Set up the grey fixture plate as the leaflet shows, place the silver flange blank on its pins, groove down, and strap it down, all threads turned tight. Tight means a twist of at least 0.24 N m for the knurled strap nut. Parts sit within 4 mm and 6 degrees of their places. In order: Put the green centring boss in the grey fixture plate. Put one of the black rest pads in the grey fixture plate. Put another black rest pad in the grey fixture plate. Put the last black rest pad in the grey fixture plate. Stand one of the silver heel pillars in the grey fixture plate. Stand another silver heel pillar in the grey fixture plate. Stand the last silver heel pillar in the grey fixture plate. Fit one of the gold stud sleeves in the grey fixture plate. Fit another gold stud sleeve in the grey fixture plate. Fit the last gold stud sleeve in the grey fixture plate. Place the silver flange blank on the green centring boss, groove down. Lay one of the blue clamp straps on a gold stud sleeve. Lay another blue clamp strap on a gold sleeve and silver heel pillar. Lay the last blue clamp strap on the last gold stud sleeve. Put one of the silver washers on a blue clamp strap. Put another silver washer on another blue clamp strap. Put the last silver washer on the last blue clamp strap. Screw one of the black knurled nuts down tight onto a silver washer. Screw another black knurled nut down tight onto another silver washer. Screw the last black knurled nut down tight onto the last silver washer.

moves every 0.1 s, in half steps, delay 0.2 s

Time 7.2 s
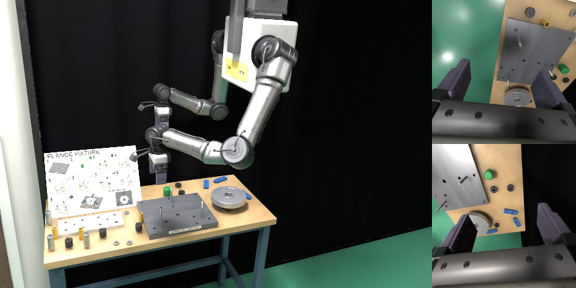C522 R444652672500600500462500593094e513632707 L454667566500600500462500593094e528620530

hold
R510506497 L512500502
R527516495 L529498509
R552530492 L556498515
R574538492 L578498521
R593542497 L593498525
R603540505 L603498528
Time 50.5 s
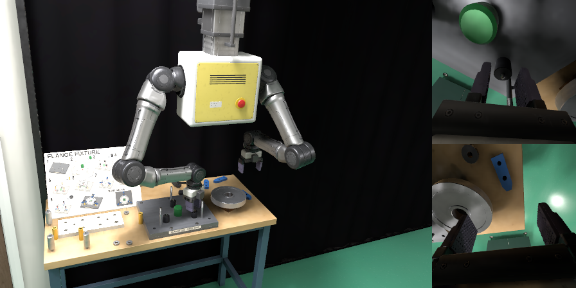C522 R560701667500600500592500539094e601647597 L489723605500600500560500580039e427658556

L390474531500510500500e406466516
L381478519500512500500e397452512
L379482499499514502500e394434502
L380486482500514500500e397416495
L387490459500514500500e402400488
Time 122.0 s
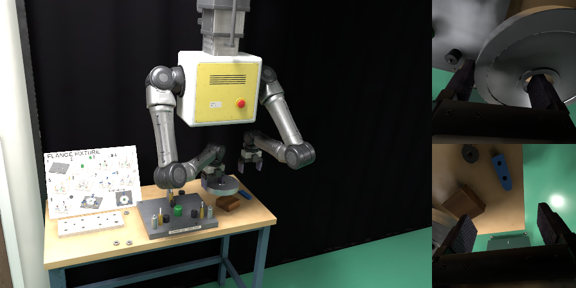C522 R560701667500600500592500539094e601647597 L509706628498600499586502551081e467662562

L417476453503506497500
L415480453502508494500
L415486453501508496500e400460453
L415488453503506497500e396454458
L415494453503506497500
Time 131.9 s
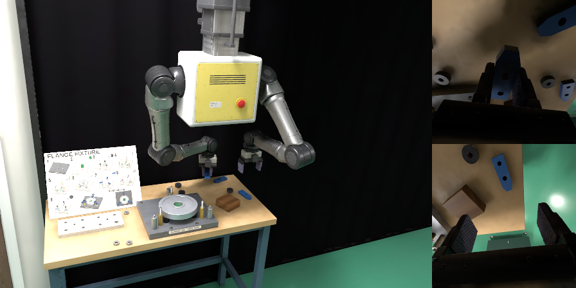C522 R560701667500600500592500539094e601647597 L505720689501600500599499511029e450667630

L498450388498454499500e493516401
L497460383498452499500e499512390
L497470379499452502500e504506384
L497476379499450502500e504498377
L498482377498450499500e504490373
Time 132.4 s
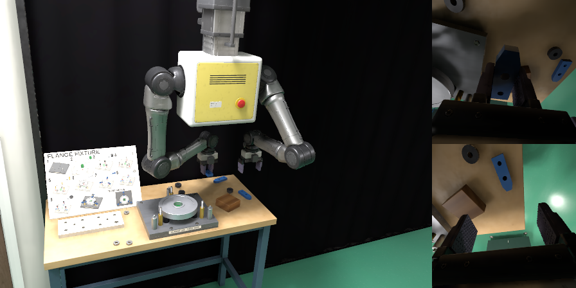C522 R560701667500600500592500539094e601647597 L504705661501600500587499549029e447671605

L498488377498450499500e502480372
L498490375500450500500e500470371
L498492377500450500500e495458372
L495498378499450502500e491448377
L495502378499450502500e487440382
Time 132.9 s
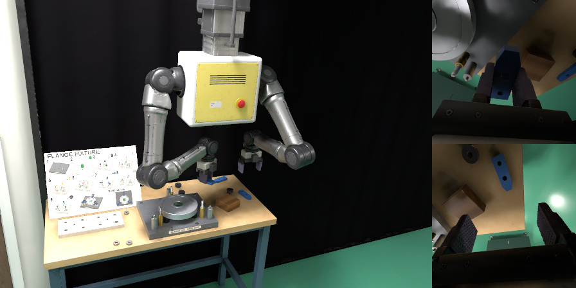C522 R560701667500600500592500539094e601647597 L503702628501600500555499583029e448667572

L498506388500456500500
L498512403500462500500
L497520435500472500500
L498528465500486500500
L500522489
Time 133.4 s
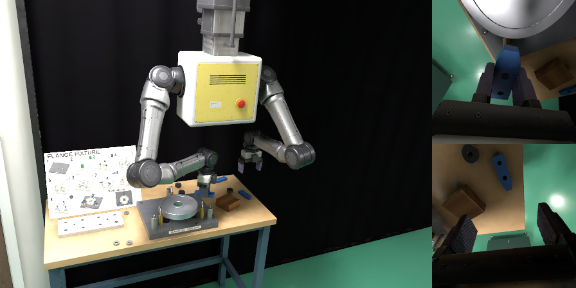C522 R560701667500600500592500539094e601647597 L502704598500600500517500598029e445652542

L501508498
hold
hold
L502502518
L504506536499498497500e510520525
L504508536e508520524
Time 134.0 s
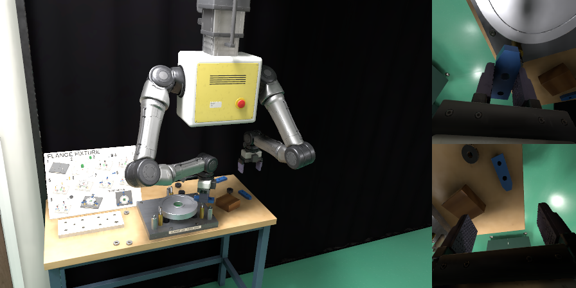C522 R560701667500600500592500539094e601647597 L502707596500600500514500599029e444650539

L503510520e506512517
L502512505
L501512503
L499510502
L500510500
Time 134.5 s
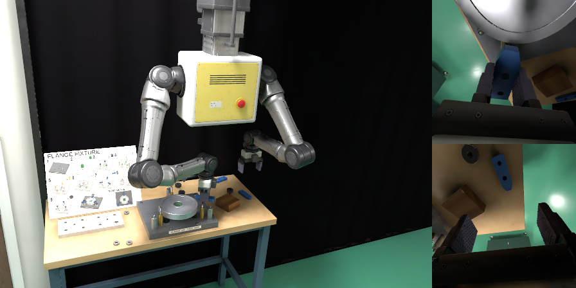C522 R560701667500600500592500539094e601647597 L503710602501600499513500599029e446653544

hold
hold
hold
L500512500
L500524500
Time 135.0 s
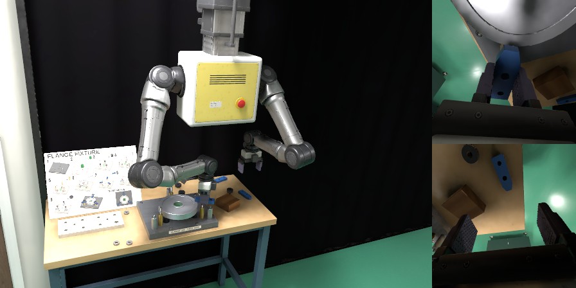C522 R560701667500600500592500539094e601647597 L503712602501600500513500599029e446654544

L500524500
L500518500
L500516500
L500514500
hold
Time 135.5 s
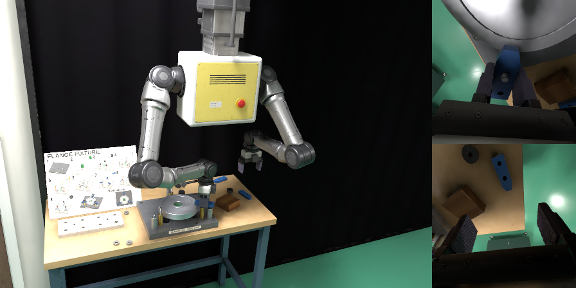C522 R560701667500600500592500539094e601647597 L503717602501600500513500599029e446654545

hold
hold
R500500500500500500460 L500500500500500500510
R500500500500500500460
R500500500500500500460
R500500500500500500460
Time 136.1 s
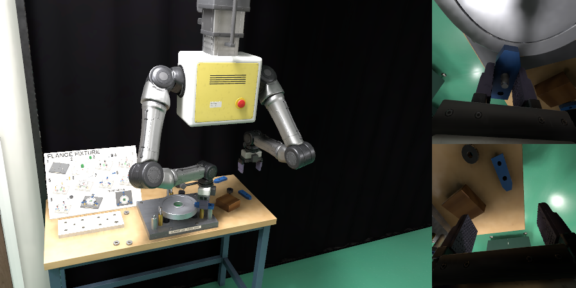C522 R560701667500600500592500539094e601647597 L503719602501600500513500599029e446655546

R500500500500500500463
hold
hold
hold
hold
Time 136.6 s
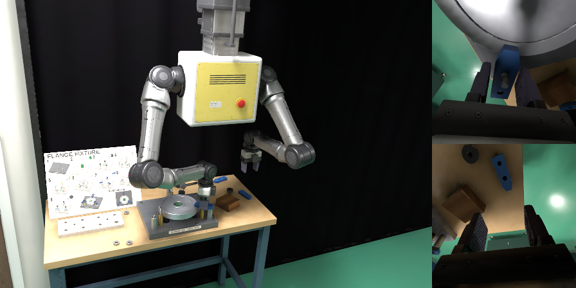C522 R560701667500600500592500539054e601647597 L503719602501600500513500599039e446655546

hold
R499500504500496500500 L500488500
R496498511500488500500 L500468500e496498494
R496514516500482500500 L495452509e495498496
R495542518500480500500 L484444524e495502502
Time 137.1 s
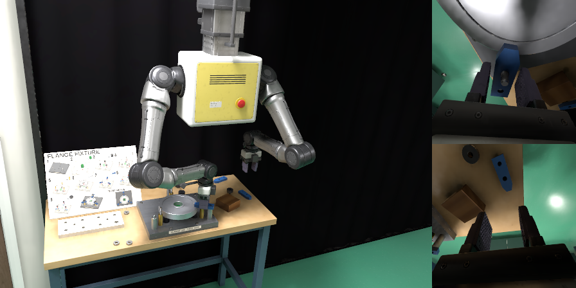C522 R559701667500600500591500541044e601647598 L503718602501600500513500599039e446654546

R496572516500482500500 L470444546499502502500e492510516
R496596511500488500500 L451452571499504502500e488522536
R497604507500492500500 L441460589500504500500e483530551
R499598504 L433468592500504500500e476534562
R499578502 L428472593500506500500e472532567
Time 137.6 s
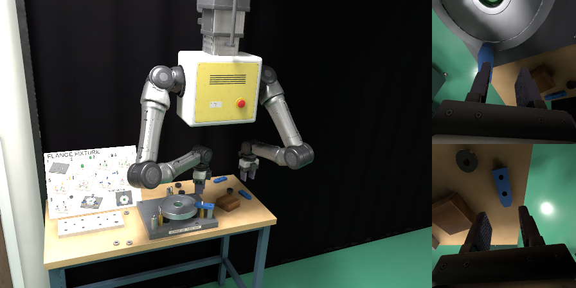C522 R558719671500600500584500554044e602651605 L495704614501600500515500599039e444656549

R500554500 L423476590500506500500e467528569
R500532500 L418478586502506501500e462522567
L414482581502506501500e454516564
L406484571499508502500e446508557
L400484560499508502500e438498545
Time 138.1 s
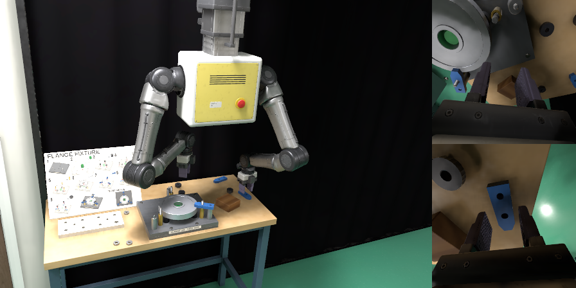C522 R558735671500600500584500555044e599655609 L474697638501600500520500598039e436664566

L396486544500508500500e430488527
L391488523500508500500e422476507
L390490501500510500500
L393492478502510501500
L399496457499508502500
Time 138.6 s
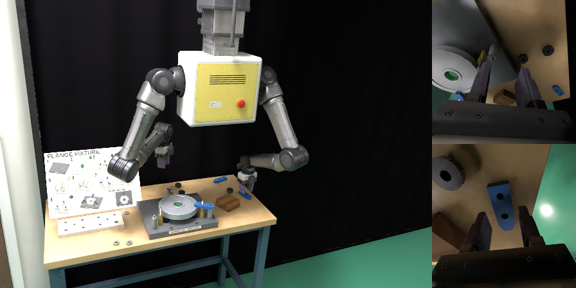C522 R558735672500600500584500555044e599655609 L447693650501600500528500596039e418663576

L407496441499508502500
L414496429500508500500
L421498414500508500500e432392414
L426500408500508500500
L431500405502506501500
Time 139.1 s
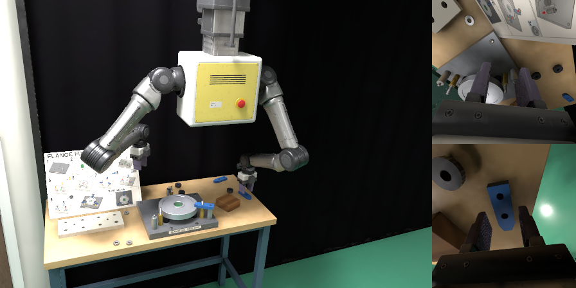C522 R558735672500600500584500555044e599655609 L421691635501600500535500594039e399645560

L439500408501506503500e449364444
L447500414499506502500
L453500420500506500500e497410452
L458504424e545456434
R503500499 L461506423498504499500e589492414
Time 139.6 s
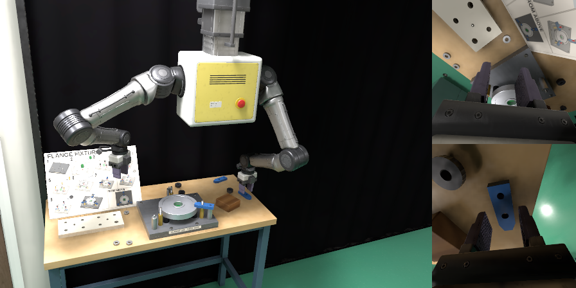C522 R558735671500600500584500555044e599655609 L404691611500600500541500591039e384610542

L459506427e627530414
L461512429499504502500e632542428
L465518435499504502500e610538454
L476524457e576538480
L487528482e550542498
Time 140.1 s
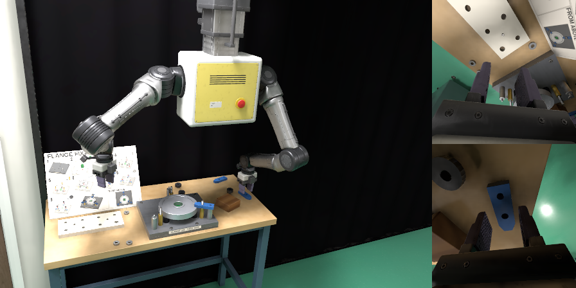C522 R558735671500600500584500555044e598655609 L393693592500600500545500589039e408609522

L497520497e526532504
L500508500e510514502
hold
hold
R500516500
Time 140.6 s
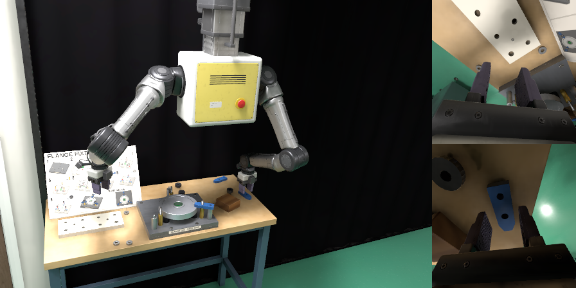C522 R558735671500600500584500555044e598655609 L391698588500600500545500589039e420616520

R500532500
R500534500
R500524500
R500512500502500501500
R500504500
